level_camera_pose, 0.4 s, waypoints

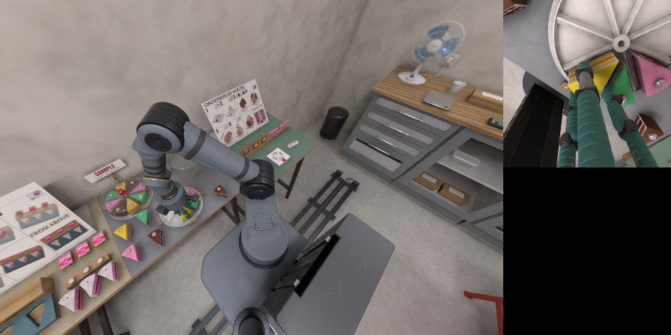R -307 751 300, 0 100 0, -63 0 77, 39. Base. Camera 799, 0 80 60, 100 0 0
R423688325500600500437500577039 B500500500

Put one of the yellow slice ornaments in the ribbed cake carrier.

R424690325499600500437499577031
